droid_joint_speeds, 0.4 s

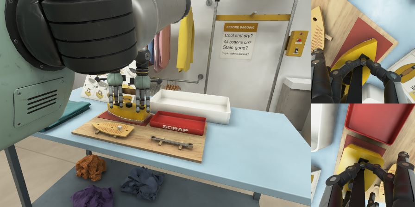R joints 106 10 -124 74 -64 24 -50, 619 -91 96, -1 0 -100, -91 -41 1, 9, tips 0 -15 145, 23 84 143, 0 12 147, -23 85 142. L joints 100 8 -113 69 -72 17 0, 621 54 96, 1 -1 -100, 87 49 0, 10, tips 0 15 145, 23 -91 139, 0 -12 146, -23 -84 142. Torso joints 708. Base. Camera -168 -405 417, 89 28 -35, 31 -95 3

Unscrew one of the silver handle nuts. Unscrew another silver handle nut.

[-0.10, 0.05, 0.19, -0.06, -0.17, -0.12, 1.08, 0.90, 0.000, -0.013, 0.003, 0.000, -0.003, 0.001, 0.000, 0.018, 0.005, 0.000, -0.004, 0.001, 0.13, -0.07, -0.27, 0.05, 0.21, 0.21, -1.08, 0.89, 0.000, 0.007, 0.001, 0.000, 0.004, 0.002, 0.000, -0.010, 0.002, 0.000, 0.002, 0.001, 0.000, 0.000, 0.000, 0.000]
